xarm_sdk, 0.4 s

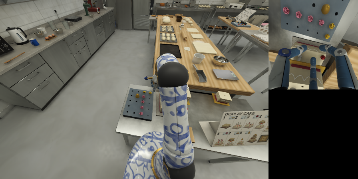R 556 86 218, -1 0 -100, 97 -23 -1, 41, tips 0 -28 146, 25 14 146, -24 14 147. Base. Camera 16 165 801, 64 12 -76, 18 -98 0
arm.set_servo_cartesian([555.7, 85.6, 218.4, -179.2, 0.3, 76.6])
arm.set_gripper_position(242)
arm.move_thumb(0.0, -28.1, 146.5)
arm.move_index(24.6, 14.1, 146.4)
arm.move_middle(-24.4, 14.2, 146.8)
base.move(0.0, 0.0, 0.0)

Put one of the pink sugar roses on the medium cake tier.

arm.set_servo_cartesian([569.3, 150.0, 140.0, -179.7, 0.2, 63.0])
arm.set_gripper_position(244)
arm.move_thumb(0.0, -28.6, 146.5)
arm.move_index(24.7, 14.1, 146.4)
arm.move_middle(-24.8, 14.7, 146.8)
base.move(0.1, 0.1, 0.0)
